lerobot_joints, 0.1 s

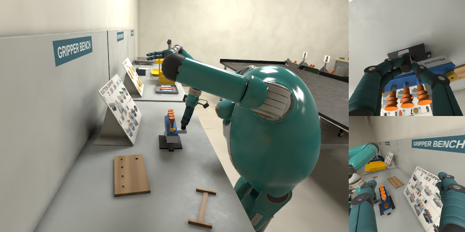R joints 53 59 9 79 -54 85 -140, 523 -285 378, 24 96 -13, 97 -24 3, 126, tips 0 -75 146, 12 74 147, -12 74 147. L joints 115 26 -86 114 -93 83 -162, 340 -51 111, 24 7 -97, 6 99 9, 16, tips 0 17 146, 12 -16 146, -12 -16 146. Torso joints 470. Base. Camera 222 1000 536, 15 -93 -35, -98 -18 5
{"right_j1.pos": 53.3, "right_j2.pos": 58.6, "right_j3.pos": 9.3, "right_j4.pos": 78.7, "right_j5.pos": -53.8, "right_j6.pos": 85.2, "right_j7.pos": -139.9, "right_grip.pos": 100, "right_thumb_x.pos": 0.0, "right_thumb_y.pos": -74.9, "right_thumb_z.pos": 145.6, "right_index_x.pos": 11.5, "right_index_y.pos": 73.6, "right_index_z.pos": 146.7, "right_middle_x.pos": -11.5, "right_middle_y.pos": 73.6, "right_middle_z.pos": 146.7, "left_j1.pos": 114.7, "left_j2.pos": 26.0, "left_j3.pos": -85.8, "left_j4.pos": 114.1, "left_j5.pos": -92.7, "left_j6.pos": 83.1, "left_j7.pos": -161.9, "left_grip.pos": 13, "left_thumb_x.pos": 0.0, "left_thumb_y.pos": 17.2, "left_thumb_z.pos": 145.8, "left_index_x.pos": 11.5, "left_index_y.pos": -15.6, "left_index_z.pos": 145.7, "left_middle_x.pos": -11.5, "left_middle_y.pos": -16.0, "left_middle_z.pos": 145.8, "t1.pos": 469.6, "forward.pos": 0.0, "left.pos": 0.0, "turn_left.pos": 0.0}

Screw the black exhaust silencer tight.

{"right_j1.pos": 53.4, "right_j2.pos": 58.7, "right_j3.pos": 9.4, "right_j4.pos": 78.9, "right_j5.pos": -53.8, "right_j6.pos": 85.1, "right_j7.pos": -139.8, "right_grip.pos": 100, "right_thumb_x.pos": 0.0, "right_thumb_y.pos": -74.9, "right_thumb_z.pos": 145.6, "right_index_x.pos": 11.5, "right_index_y.pos": 73.6, "right_index_z.pos": 146.8, "right_middle_x.pos": -11.5, "right_middle_y.pos": 73.6, "right_middle_z.pos": 146.8, "left_j1.pos": 115.6, "left_j2.pos": 26.3, "left_j3.pos": -86.0, "left_j4.pos": 114.3, "left_j5.pos": -92.0, "left_j6.pos": 82.6, "left_j7.pos": -150.0, "left_grip.pos": 15, "left_thumb_x.pos": 0.0, "left_thumb_y.pos": 19.2, "left_thumb_z.pos": 145.8, "left_index_x.pos": 11.5, "left_index_y.pos": -17.6, "left_index_z.pos": 145.7, "left_middle_x.pos": -11.5, "left_middle_y.pos": -18.0, "left_middle_z.pos": 145.8, "t1.pos": 468.9, "forward.pos": -0.1, "left.pos": -0.1, "turn_left.pos": 0.0}
